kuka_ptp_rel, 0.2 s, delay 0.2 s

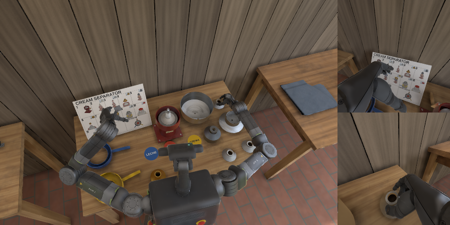R joints 67 66 -47 81 64 -42 67, 680 -452 779, 42 49 -76, 76 -65 0, 30, tips 15 15 124, 15 76 125, 6 43 74, -10 41 66, -22 39 59. L joints 109 53 -42 118 68 -107 103, 520 231 1081, 41 -49 -77, -77 -64 0, 96, tips 15 12 123, 21 -106 124, 4 -106 125, -13 -107 122, -28 -104 102. Torso joints 122. Base. Camera -122 126 2040, 52 -13 -84, -23 -97 1

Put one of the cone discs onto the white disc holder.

R: GRIP(19.6)
R: SET_thumb({thumb_x 0.0, thumb_y 3.4, thumb_z 0.0})
R: SET_index({index_x 0.1, index_y -1.2, index_z 0.0})
